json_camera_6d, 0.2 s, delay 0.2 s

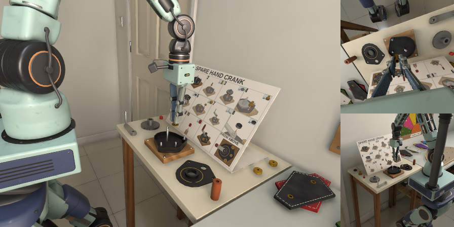R 19 10 689, -4 92 38, -51 -35 79, 13. Base. Camera 416, 5 -92 -39
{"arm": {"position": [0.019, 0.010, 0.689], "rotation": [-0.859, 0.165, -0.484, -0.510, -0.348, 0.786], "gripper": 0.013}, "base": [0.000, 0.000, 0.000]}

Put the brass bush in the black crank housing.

{"arm": {"position": [-0.004, 0.005, 0.719], "rotation": [-0.860, 0.171, -0.482, -0.510, -0.354, 0.784], "gripper": 0.000}, "base": [0.000, 0.000, 0.000]}
